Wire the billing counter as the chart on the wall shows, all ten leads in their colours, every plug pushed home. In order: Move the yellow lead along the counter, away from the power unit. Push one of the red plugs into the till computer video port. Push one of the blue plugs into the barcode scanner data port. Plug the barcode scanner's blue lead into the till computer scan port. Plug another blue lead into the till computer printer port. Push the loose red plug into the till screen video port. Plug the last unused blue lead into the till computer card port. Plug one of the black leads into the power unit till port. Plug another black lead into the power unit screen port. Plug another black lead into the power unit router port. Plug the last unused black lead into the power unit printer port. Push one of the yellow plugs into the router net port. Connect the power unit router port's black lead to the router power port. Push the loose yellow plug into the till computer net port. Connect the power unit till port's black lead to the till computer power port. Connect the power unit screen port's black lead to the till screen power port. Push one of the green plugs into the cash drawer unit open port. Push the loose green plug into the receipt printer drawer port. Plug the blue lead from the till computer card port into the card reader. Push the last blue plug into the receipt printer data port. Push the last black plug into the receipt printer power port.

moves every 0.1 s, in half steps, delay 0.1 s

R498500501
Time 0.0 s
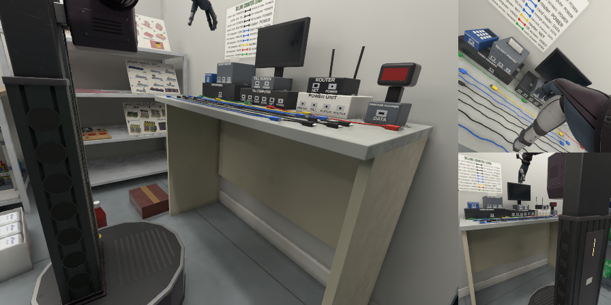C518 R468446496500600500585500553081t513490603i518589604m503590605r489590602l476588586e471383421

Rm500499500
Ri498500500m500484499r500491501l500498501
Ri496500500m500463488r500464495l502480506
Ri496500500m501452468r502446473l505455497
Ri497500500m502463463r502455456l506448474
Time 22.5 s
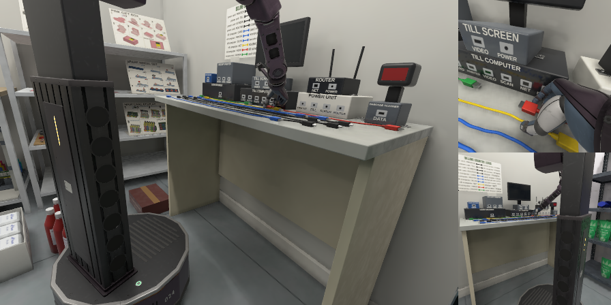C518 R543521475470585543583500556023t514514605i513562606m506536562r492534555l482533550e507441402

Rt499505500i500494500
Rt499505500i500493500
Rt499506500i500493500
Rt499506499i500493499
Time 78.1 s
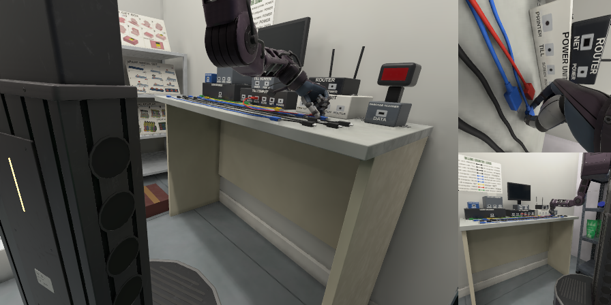C518 R571521416538577448581500559005t513526604i513550605m506536560r492534553l482533548e499482368

R502478495500496500500r500500498
R506472484500486500500m500500497r500500498l500500498
R514470469499476498500i501493498r500500498l500500498
R520474458499466498500
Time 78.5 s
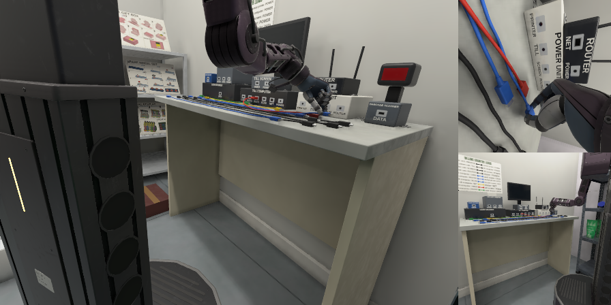C518 R573516413542577452576500565005t513526604i513551605m506537556r492534551l482533546e501482363

R523478450500462500500i501492498m500500498r500501498l500501498
R524480447500458500500
R525480449500458500500t500509498i501490497m500501498r500501498
R525482449500458500500t501511497i502489496l500501499
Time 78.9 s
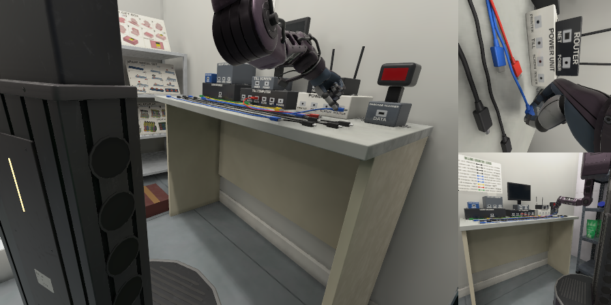C518 R578512404554576464555500583005t513526604i513551605m506537554r492535549l482534544e507479344

R527480450500458500500t501513496i502487495m500501499
R527478450500458500500t501515495i502486495r499501499
R528476452500458500500t502516494i503485494
R529478453501458502500i503485494
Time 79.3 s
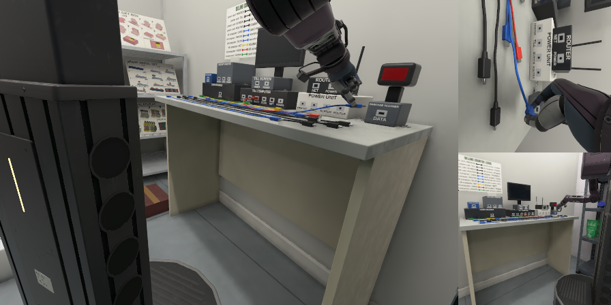C518 R583508396561576479533500594005t513526604i513551605m506538553r492535548l482535543e515472328

R531478452500458500500r500501499
R530478451500458500500i501484494
R527480454500458500500
R527480459501458502500t501513496i501486495m500500499
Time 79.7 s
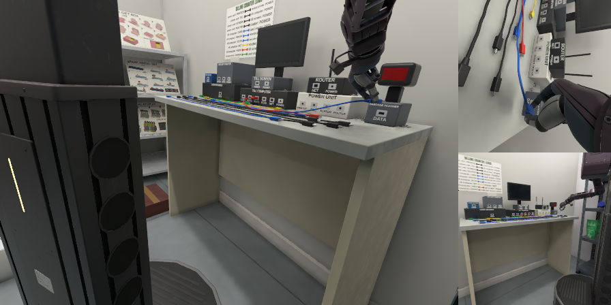C518 R590504386565576499501500600005t513527603i513551605m506538553r491536547l482535543e531446309

R523488478501458502500t501508498i502490497
R516500506500458500500t500505499i501493498
R507516530500458500500
R501524544500458500500m500500501
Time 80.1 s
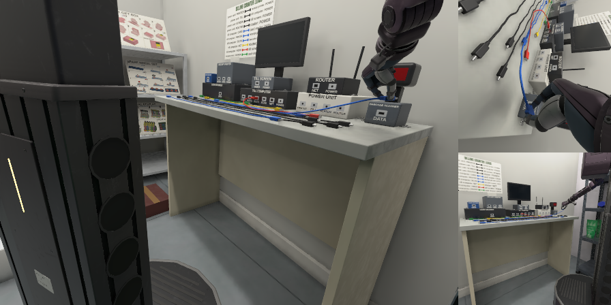C518 R594504385562577518473499596006t513526604i513551605m506538552r491536547l482535543e547425314

R500524547500460500500r500500501e554476578
R502520541500464500500t500509497i501492497e533498562
R502518537498468501500t501511497i502489496e521516550
R504522533498472501500t501513496i502487495r500500499e511534541
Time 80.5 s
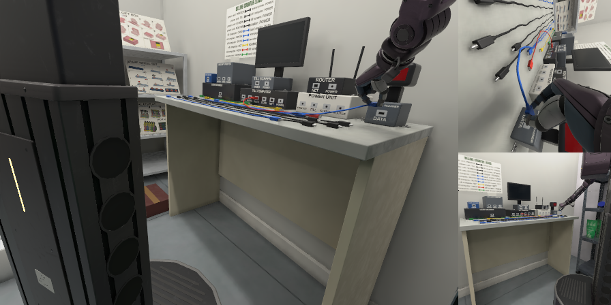C518 R594508394557576531452499588006t513526604i513551605m506538553r492536548l482535543e554423325

R510526535498478501500t501514496i502486495m500500499
R511524528498486501500t501512496i502487496
R509516520t500507498i501493498
R504508509t500506498
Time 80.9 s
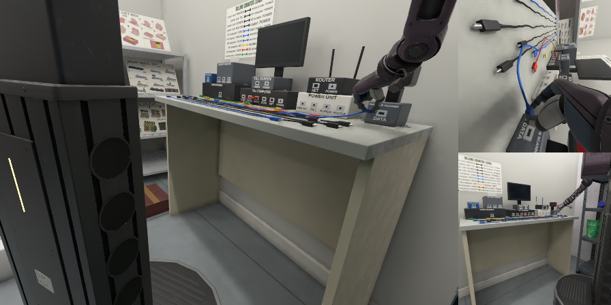C518 R597513400551577538441500580005t513526604i513551605m506538552r492536547l482535543e555431333

R500502504i501493498m499500501
hold
Rr500500501
hold
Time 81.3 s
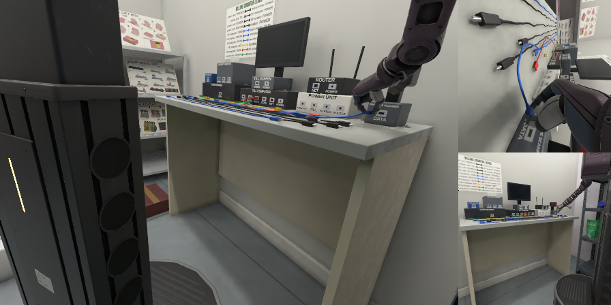C518 R597513400551577538441500581006t513526604i513551605m505538553r492536547l482535543e555431334

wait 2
R507500497501500502500
R516500492
R520500491500500504500
R516500492
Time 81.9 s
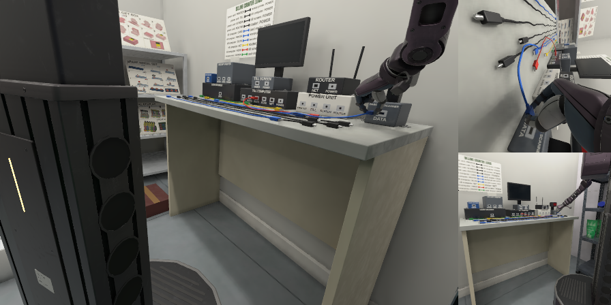C518 R599513400551577538441499581006t513526604i513551605m505538553r492536548l482535543e555432334

R511500495
hold
hold
hold
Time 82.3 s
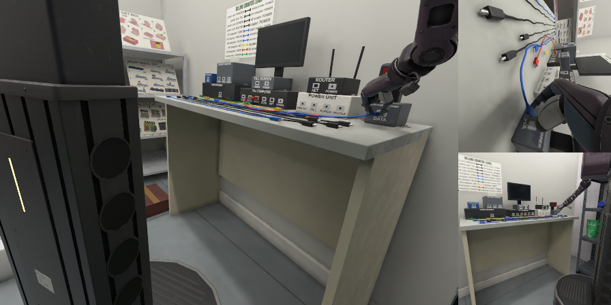C518 R601514398550578538441498581006t513526604i513551605m505538553r492536548l482535543e555433336

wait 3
R502498504
R503498507498498501500
R504498509
R503498507
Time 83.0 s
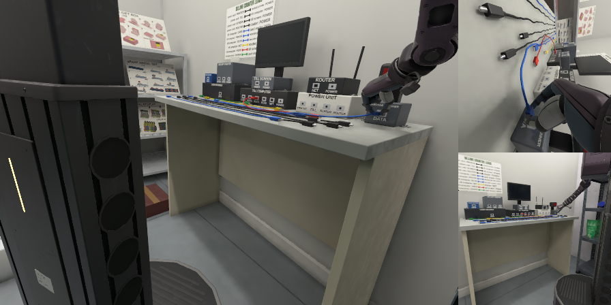C518 R602513399549578538441498580006t513526604i513551605m505538553r492536548l482535543e555434337

R505500506
R505500506
R508498507
R508498507
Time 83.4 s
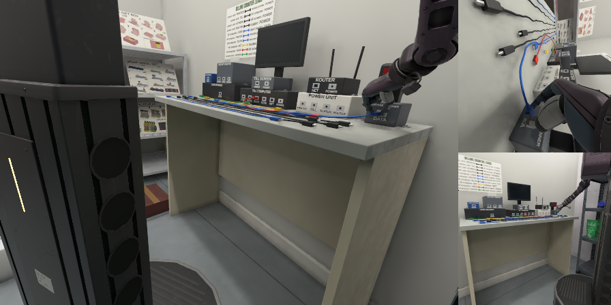C518 R603514400549579538440499580006t513526604i513551605m505538553r492536548l482535543e555435339

R508498507t500509498i502490497r500500499
Rt499510497i502488496
Rt498512496i502487495
Rt498514496i502485494
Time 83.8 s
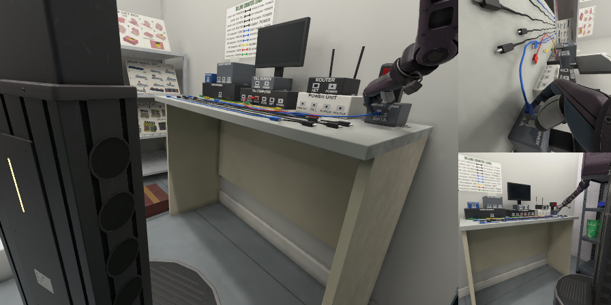C518 R604513401549579538440499580005t515526604i514551605m505538553r492536547l482535543e555435340

Rt498515495i502484493m500500499
hold
hold
R507500506t498519494i503482493
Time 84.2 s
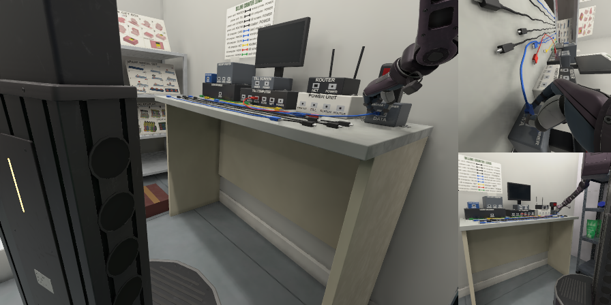C518 R604513401549579538440499580005t514526604i513550604m505538552r492536547l482535543e555435340

R510500507t499521492i504480491
R514500507
R516500506i504479491
R518500509
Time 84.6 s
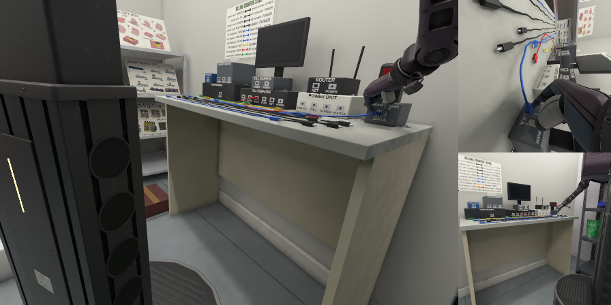C518 R604513401548579538440499580004t515527604i513551605m505538552r492536547l482535543e555436341

R518500511
hold
hold
hold
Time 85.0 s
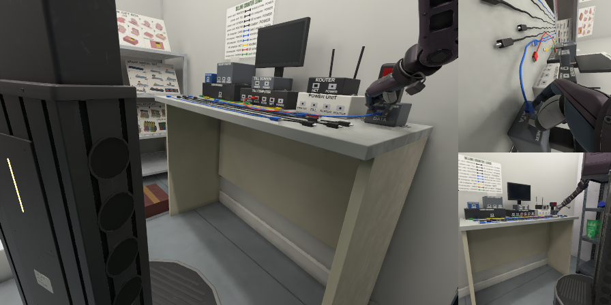C518 R606514401548579538440498580004t515528604i514551605m505538552r492536547l482535543e555437343

hold
Rt497519492
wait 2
Rt499510497i502488496
Rt501500500i500499500
Rt500498500i500502500
Rt499496500i499504500
Rt499496500
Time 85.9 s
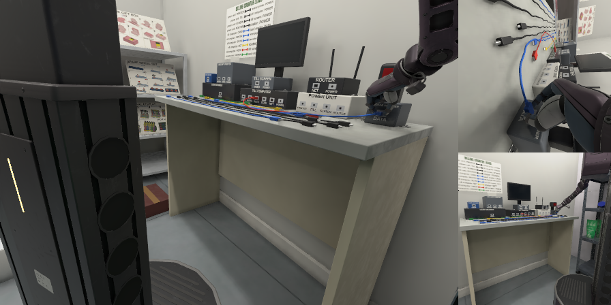C518 R607513402549579538440499580006t516526604i514553606m505538552r492536547l482535543e555438343

hold
hold
Ri500501500m500499502r500500501l500500501
R491500495t499499501i500502500m500499505r500500503
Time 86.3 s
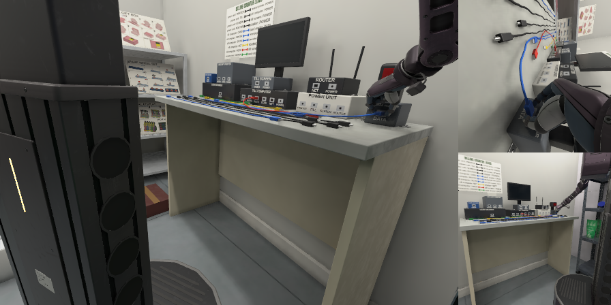C518 R607514402549579538440499580011t515523604i513556605m505538552r492536547l482535543e555438343

R475502485501500497500t499498501r500499503l500498504
R466502479500500496500t498498501m500500505r500498505l500499503
R466502479500500496500m500500505r500500503l501498505
R474502486500500496500i499500500r500500503
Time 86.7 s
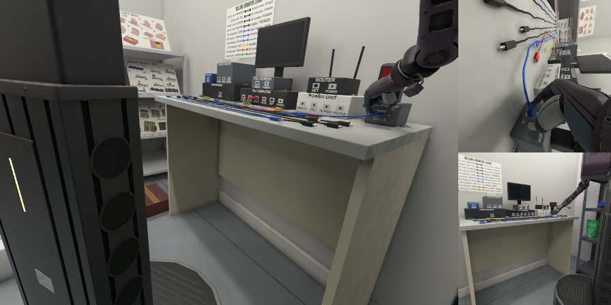C518 R604514400550578538440499580014t514521604i513558605m505537557r492535551l482534546e555435339

R486500493r500500502
Rm500500502
Rr500500501l500500501
Rr500500501
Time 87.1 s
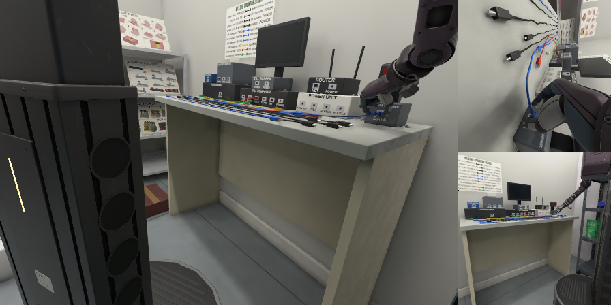C518 R601514398552577538440501580014t513520605i512558605m505536561r492534554l482532549e555434335

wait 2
Rt500506500i501490500r500499501
R500498500
R501496502t500506500i500494500
R502496504t500505500i500496500
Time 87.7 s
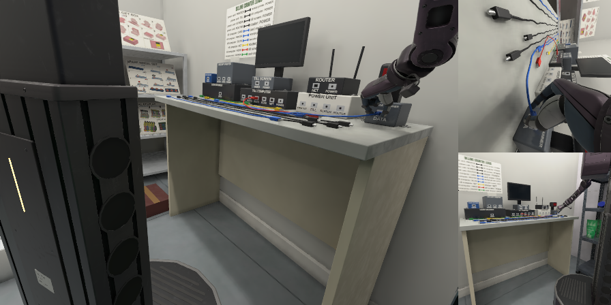C518 R601514398551577538440500580006t513525605i513550606m505536562r492534556l482532550e555434335

R503498505t500505500
R503500505t501509497i502490497m500500499r500500499l500500499
R505498506t502518492i504480491m500500498r500500498l500500498
R507496506t500501500i500500499m500500501r500501500l500501500
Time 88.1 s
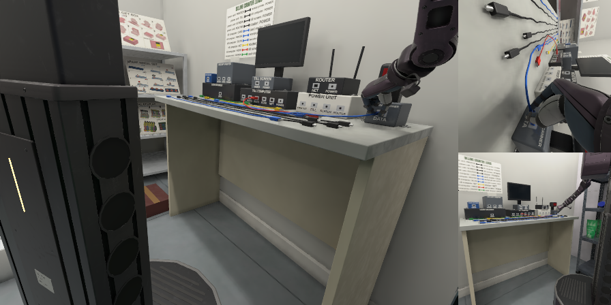C518 R602514399551577538440500580000t514531604i514547605m505536561r492533555l482532549e555434336

R510496507t499499501i500499500m500500501r500500501l500500501
R512496507t499504499i501494498m500500501r500500501l500500501
R514496511t500511496i502487495m500500497r500500498l500500498
R517496512t500514494i503484493l501500498
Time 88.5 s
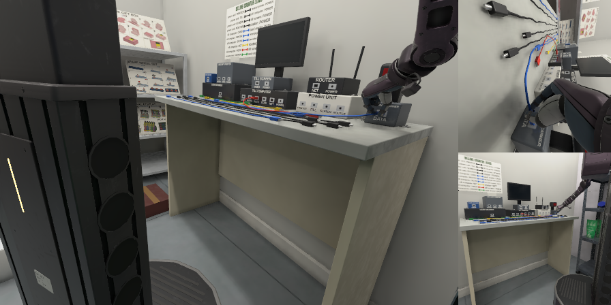C518 R602514399551577538440500580000t515531604i514547605m505536562r492534555l482533550e555435337

Rt499512496i502486495
Rm500500497r500500498l501501498
Rt496511496r500500498
Rt496510496m500500497r500500498l500500498
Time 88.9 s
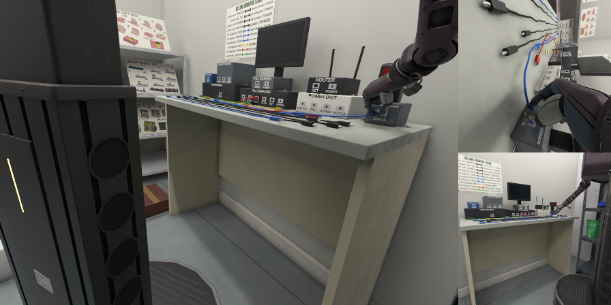C518 R603514399551577538440500580000t517533603i517548606m505536558r492534552l483533547e555435338

Rt497507497i499488495m500500497r500500498l500500498
Rt497505498i499490496r500500498
Rt497504499i499492497m500500498r500500498l500500498
Rm500501499l500501499
